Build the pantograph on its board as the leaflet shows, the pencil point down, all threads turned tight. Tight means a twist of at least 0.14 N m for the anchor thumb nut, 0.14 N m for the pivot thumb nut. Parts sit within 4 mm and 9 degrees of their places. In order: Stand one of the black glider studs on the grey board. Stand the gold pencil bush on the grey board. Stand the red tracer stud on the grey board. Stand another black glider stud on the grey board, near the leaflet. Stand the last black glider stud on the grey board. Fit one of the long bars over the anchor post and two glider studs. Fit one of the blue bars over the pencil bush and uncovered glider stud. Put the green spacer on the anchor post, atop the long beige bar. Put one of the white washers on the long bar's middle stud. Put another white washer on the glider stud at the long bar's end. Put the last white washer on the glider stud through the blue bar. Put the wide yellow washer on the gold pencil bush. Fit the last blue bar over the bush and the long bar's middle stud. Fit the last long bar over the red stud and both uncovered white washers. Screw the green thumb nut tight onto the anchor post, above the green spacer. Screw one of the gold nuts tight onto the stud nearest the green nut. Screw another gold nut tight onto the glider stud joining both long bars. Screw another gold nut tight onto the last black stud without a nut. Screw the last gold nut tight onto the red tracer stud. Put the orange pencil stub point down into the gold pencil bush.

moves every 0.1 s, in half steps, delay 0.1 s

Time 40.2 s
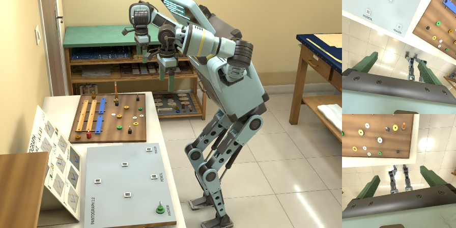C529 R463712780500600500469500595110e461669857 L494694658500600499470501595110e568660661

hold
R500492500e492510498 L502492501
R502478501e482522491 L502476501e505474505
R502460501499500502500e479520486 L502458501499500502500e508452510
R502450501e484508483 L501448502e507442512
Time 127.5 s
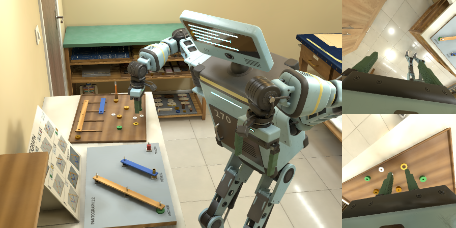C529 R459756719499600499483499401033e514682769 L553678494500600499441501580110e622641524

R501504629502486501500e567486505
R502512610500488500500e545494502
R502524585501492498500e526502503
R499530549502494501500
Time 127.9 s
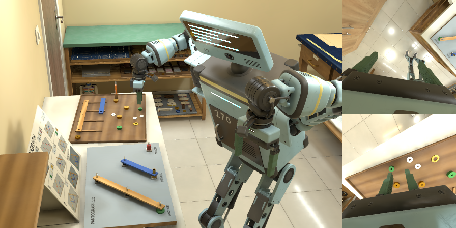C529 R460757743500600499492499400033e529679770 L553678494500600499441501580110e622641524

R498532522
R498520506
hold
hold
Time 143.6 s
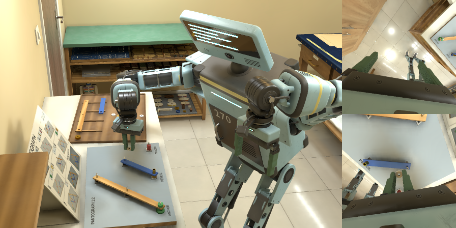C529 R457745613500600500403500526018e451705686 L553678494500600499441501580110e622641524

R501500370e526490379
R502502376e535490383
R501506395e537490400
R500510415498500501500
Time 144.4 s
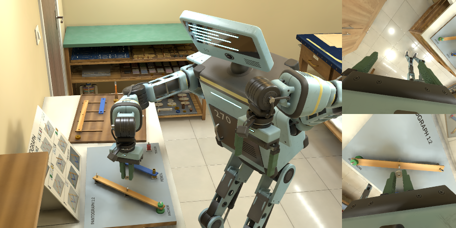C529 R458748569500600500404500526018e462703646 L553678494500600499441501580110e622641524

hold
hold
R499516502
R499530502
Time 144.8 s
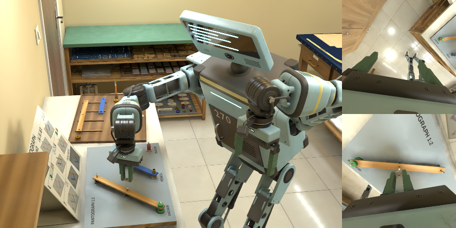C529 R458749568500600499404500526018e462704646 L553678494500600499441501580110e622641524

R500534500
R500530500
R500524500
R500516500
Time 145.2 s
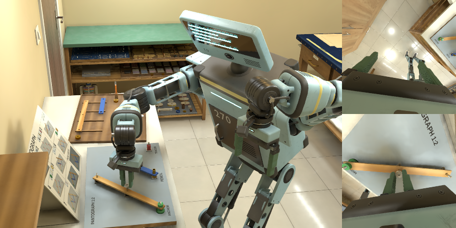C529 R458756569500600500404500526018e463707646 L553678494500600499441501580110e622641524

hold
hold
hold
R502502501503500513500
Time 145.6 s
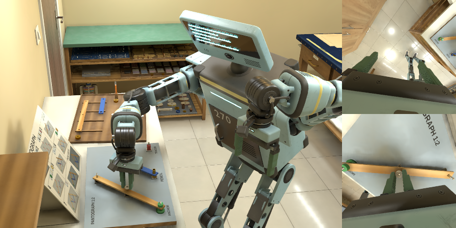C529 R458758569500600499404500526018e463708646 L553678494500600499441501580110e622641524

R502506499506500524500
R502508499506500524500
R502508499505500514500
R500510500501500498500
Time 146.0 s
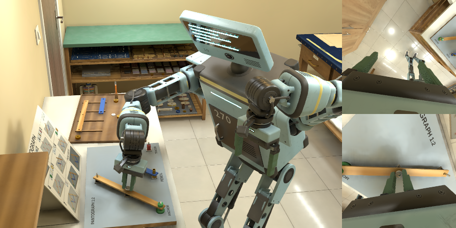C529 R459759569486599503405486526018e464708645 L553678494500600499441501580110e622641524

R498510499495500486500
R498512501493500480500
R498510501494500478500
hold
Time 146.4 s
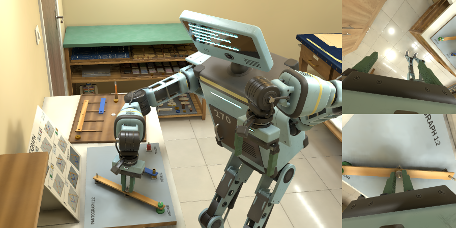C529 R458761569496600500404496526018e464710646 L553678494500600499441501580110e622641524

R498500499499500496500
hold
hold
R502500501500500500511
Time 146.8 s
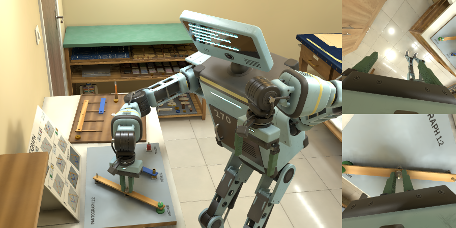C529 R458762569500600499404501526018e463711646 L553678494500600499441501580110e622641524

hold
R500502500
hold
hold
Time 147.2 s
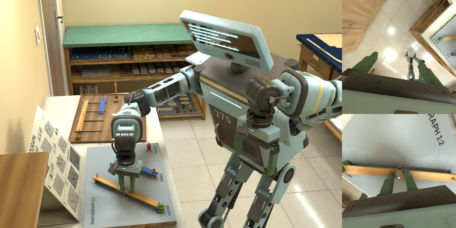C529 R458762569500600499404501526029e463711647 L553678494500600499441501580110e622641524

hold
R498476506e492482506
R497458518500500500503
R489462555
R481480596500500500500
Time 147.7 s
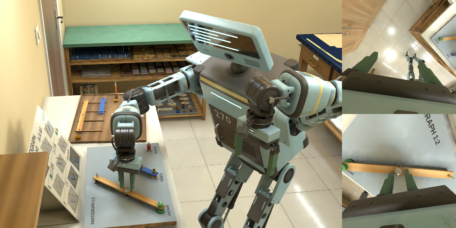C529 R458757570500600499403500526032e462708648 L553678494500600499441501580110e622641524

R476492622500498500500
R475498632
R475500634501496498500e475500634
R475500634501494498500e487494635
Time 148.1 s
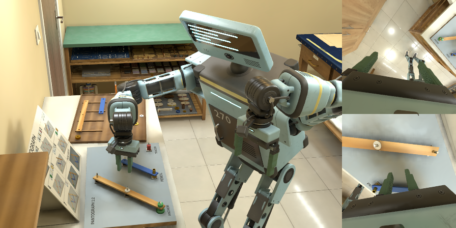C529 R453755594500600499403500525032e453710672 L553678494500600499441501580110e622641524

R477500635e498492634
R475500634500496500500
R474502636502494501500
R475500634502494501500
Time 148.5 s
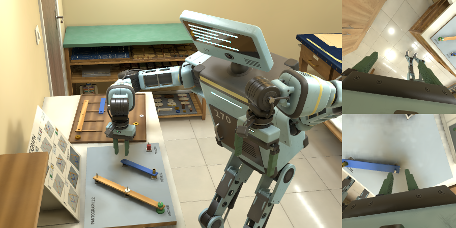C529 R448755623500600498402500522032e452708701 L553679494501600499441501580110e622641524

R477500633502494499500
R475500632501494498500
R475500632501494498500
R475500634502492501500
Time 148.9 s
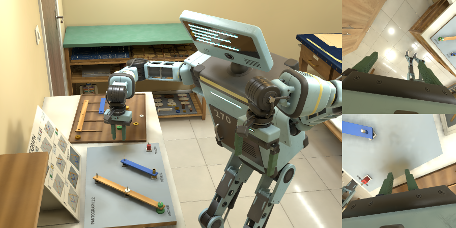C529 R442755652500600498402500517032e461704728 L553678494500600499441501580110e622641524

R475500634502492501500
R475500632500494500500
R475500632500496500500
R475500634500496500500
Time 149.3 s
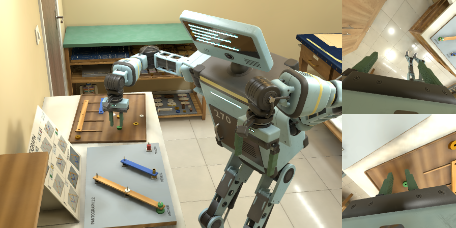C529 R437755681500600499401500512032e476696749 L553678494500600499441501580110e622641524

R475500632500494500500e562468546
R475500632502494501500e560474539
R476502628502496501500e547480527
R478508622502496499500e538484520
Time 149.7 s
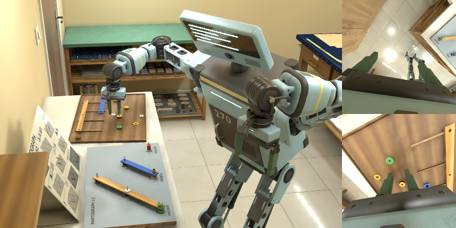C529 R431755710500600499400500508032e490688760 L553678494500600499441501580110e622641524

R479518602e526490513
R486530577500498500500
R492536545
R495532517
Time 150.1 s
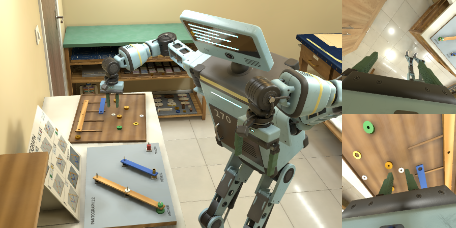C529 R427759732500600499400500506032e496686762 L553678494500600499441501580110e622641524

R499520504
hold
hold
hold
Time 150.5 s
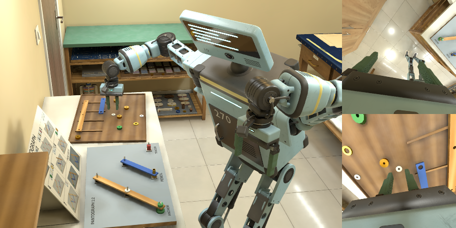C529 R426763735500600499400500506032e495686762 L553678494500600499441501580110e622641524

hold
R499514498
R499528498
R500534500
R500532500
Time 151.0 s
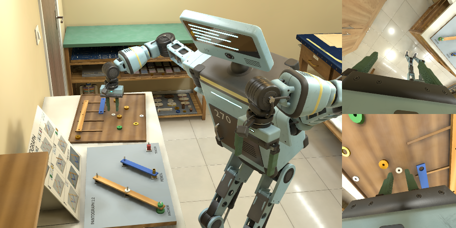C529 R426766735500600499400500506032e494686762 L553678494500600499441501580110e622641524

R500524500
R500516500
hold
R500502500
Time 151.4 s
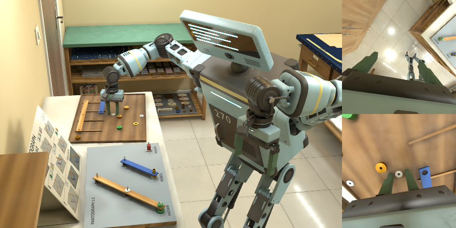C529 R426772735500600499400500506032e493687761 L553678494500600499441501580110e622641524

R500500500499500502482
hold
hold
hold
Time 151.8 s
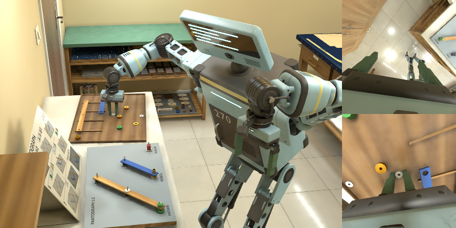C529 R426772735499600499400499506018e493687761 L553678494500600499441501580110e622641524

hold
hold
R501476498
R500448494
R500422475
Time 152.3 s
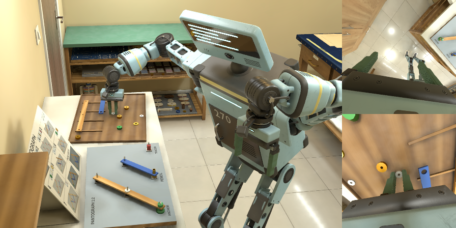C529 R426770735499600499400499506018e494687761 L553678494500600499441501580110e622641524

R500410452
R500416421e482512491
R500434392
R497456377
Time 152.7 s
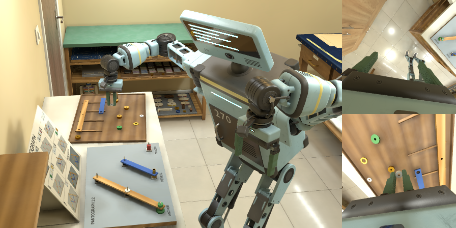C529 R426751722499600499400499506018e494686762 L554678494501600499441501580110e622641524

R500472369
R501486366
R501496366
R501500366
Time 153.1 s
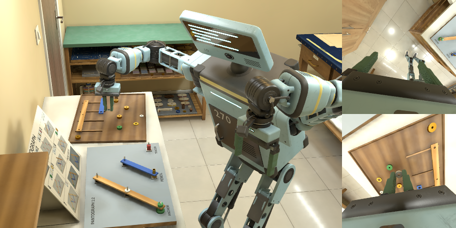C529 R426745693500600499400500506018e481692753 L553678494500600499441501580110e622641524

R499500365
R499500365e430528407
R501500366e436522398
R500500368e443518394
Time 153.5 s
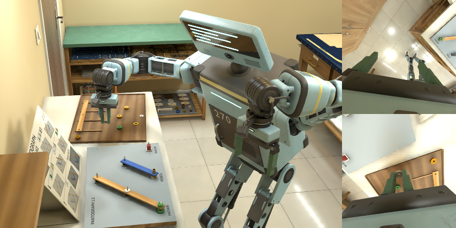C529 R426745664500600499400500506018e465700735 L553678494501600499441501580110e622641524

R500502368
R500502368500502500500
R501498366
R501500366
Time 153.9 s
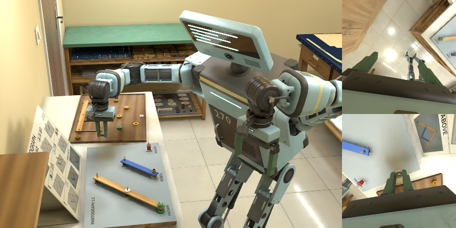C529 R427745635500600500400500507018e454704710 L553678494500600499441501580110e622641524

R501500366
R500502369e500490374
R500502376
R499504394
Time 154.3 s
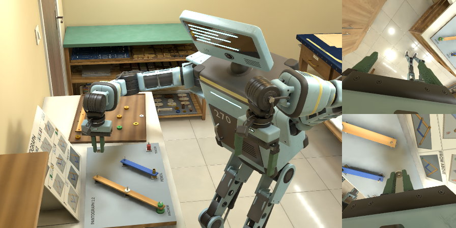C529 R427745609501600500400501507018e451704682 L553678494501600499441501580110e622641524

R500514415
R498520446
R498524475
R498516493
